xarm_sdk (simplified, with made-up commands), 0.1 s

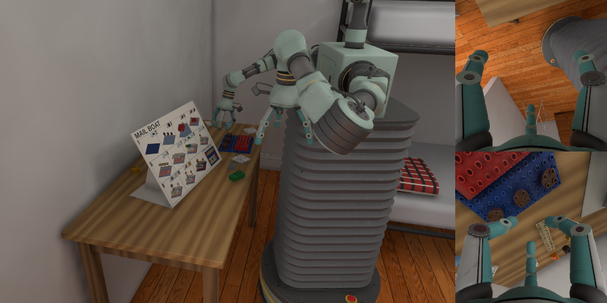R 467 -411 83, 21 20 -96, 92 28 26, 53, tips 0 -35 147, 30 17 146, -30 17 146. L 300 286 343, 0 0 -100, 0 -100 0, 142, tips 0 82 147, 71 -41 147, -71 -41 147. Base. Camera 482 1143 714, -3 -90 -44, -100 2 2
right.set_servo_cartesian([466.8, -411.2, 82.5, 164.6, -7.3, 109.0])
right.set_gripper_position(318)
right.move_thumb(0.0, -34.7, 146.7)
right.move_index(30.0, 17.0, 146.4)
right.move_middle(-30.1, 17.0, 146.3)
left.set_servo_cartesian([300.2, 285.6, 343.1, -179.8, 0.0, 0.0])
left.set_gripper_position(850)
left.move_thumb(0.0, 82.0, 146.6)
left.move_index(71.1, -41.1, 146.5)
left.move_middle(-71.1, -41.0, 146.5)
base.move(0.0, 0.0, 0.0)

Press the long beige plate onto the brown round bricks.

right.set_servo_cartesian([485.4, -412.7, 83.0, 164.1, 0.8, 127.0])
right.set_gripper_position(319)
right.move_thumb(0.0, -34.4, 146.2)
right.move_index(30.3, 17.1, 146.5)
right.move_middle(-30.4, 17.1, 146.4)
left.set_servo_cartesian([300.1, 285.4, 343.1, -179.9, 0.0, -0.1])
